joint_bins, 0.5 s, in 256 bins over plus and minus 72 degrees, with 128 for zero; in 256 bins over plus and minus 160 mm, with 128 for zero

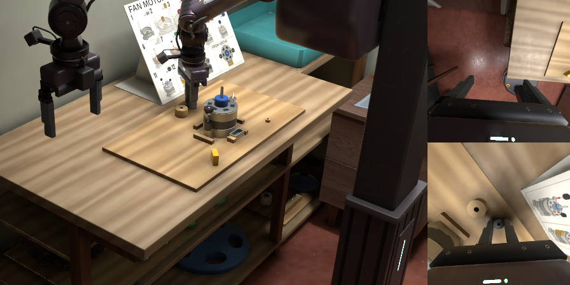R joints 60 5 -129 12 -46 28 62, 575 -258 29, -1 0 -100, 84 -54 -1, 24. L joints -38 127 8 115 -46 12 136, 401 370 294, 0 0 -100, 0 -100 0, 110. Torso joints 894. Base. Camera -479 1218 953, 47 -72 -50, -82 -57 6

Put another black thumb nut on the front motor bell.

134 139 145 147 120 111 107 1 128 128 128 128 128 128 128 255 128 128 128 128
